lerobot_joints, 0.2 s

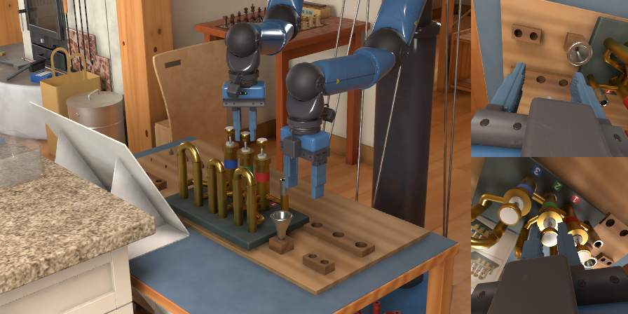R joints -30 32 70 0 -103 166, 548 58 207, 0 0 -100, -70 71 0, 23. L joints 10 31 67 0 -97 -10, 611 308 174, 1 0 -100, 0 -100 0, 64. Torso joints 750. Base. Camera 1667 1337 829, -60 -71 -37, -75 66 -3
{"right_j1.pos": -30.3, "right_j2.pos": 32.2, "right_j3.pos": 70.4, "right_j4.pos": 0.0, "right_j5.pos": -102.6, "right_j6.pos": 165.9, "right_grip.pos": 25, "left_j1.pos": 10.0, "left_j2.pos": 30.9, "left_j3.pos": 66.7, "left_j4.pos": 0.2, "left_j5.pos": -97.3, "left_j6.pos": -10.2, "left_grip.pos": 69, "t1.pos": 750.3, "forward.pos": 0.0, "left.pos": 0.0, "turn_left.pos": 0.0}

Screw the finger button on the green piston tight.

{"right_j1.pos": -30.3, "right_j2.pos": 32.2, "right_j3.pos": 70.3, "right_j4.pos": 0.0, "right_j5.pos": -102.5, "right_j6.pos": 165.9, "right_grip.pos": 36, "left_j1.pos": 10.0, "left_j2.pos": 30.9, "left_j3.pos": 66.6, "left_j4.pos": 0.3, "left_j5.pos": -97.3, "left_j6.pos": -10.2, "left_grip.pos": 69, "t1.pos": 750.2, "forward.pos": -0.1, "left.pos": 0.0, "turn_left.pos": 0.0}
